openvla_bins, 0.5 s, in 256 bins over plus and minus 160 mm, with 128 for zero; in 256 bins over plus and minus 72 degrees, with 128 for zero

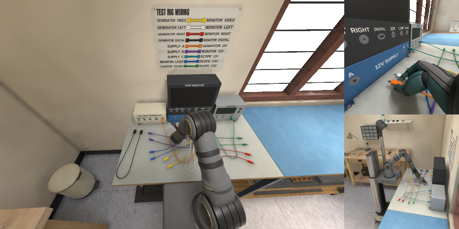R 90 102 873, -19 -1 98, 96 -19 19, 1, tips 13 30 104, 13 51 105, 5 37 56. Base. Head -3 45. Camera 718, 0 -71 -71

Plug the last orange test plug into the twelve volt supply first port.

84 113 124 125 145 145 1 129 132 126 129 125 126 128 129 126 128 128 128 128 128
